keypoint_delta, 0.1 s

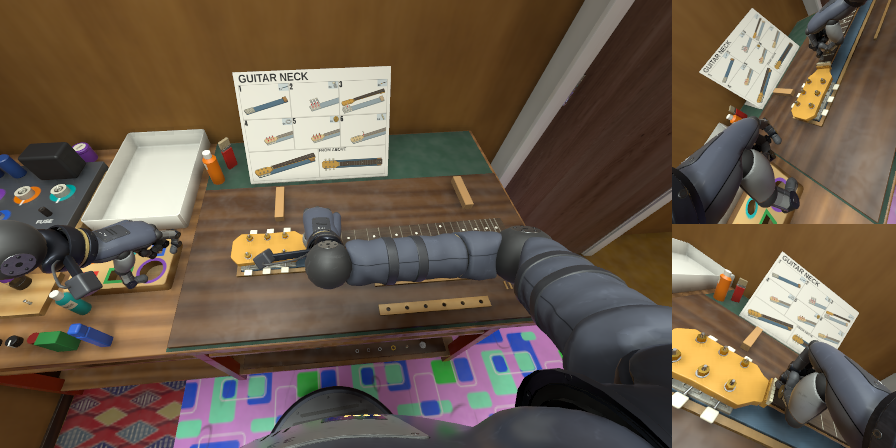R -55 548 364, -11 95 29, -7 -30 95, 0, tips 21 44 80, 17 46 124, 6 44 75, -10 40 66, -22 38 60. L -340 499 263, -1 100 0, -51 -1 -86, 37, tips 15 -11 113, 15 -82 113, 7 -44 74, -10 -40 66, -22 -39 60. Base. Head -9 54. Camera 1492, 0 81 59, 100 0 0

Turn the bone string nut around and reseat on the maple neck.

R493491515511505472511510473t501499500i500502501m500500500r500500501l500501501 L500500500502501504497501496t499500500i499500500m500500499r500500499l500500500 B500500500
